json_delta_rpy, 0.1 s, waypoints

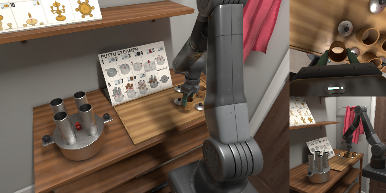R 476 -139 87, 0 0 -100, 49 -87 0, 58. Base. Camera -124 322 703, 73 -27 -63, -35 -94 -1

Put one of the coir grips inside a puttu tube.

{"arm": {"position": {"x": 1.8, "y": 35.0, "z": 33.3}, "rotation": {"roll": 0.0, "pitch": 0.1, "yaw": 0.0}, "grip": 0.41}, "base": {"forward": 0.2, "left": -0.2, "turn_left": 0.0}}
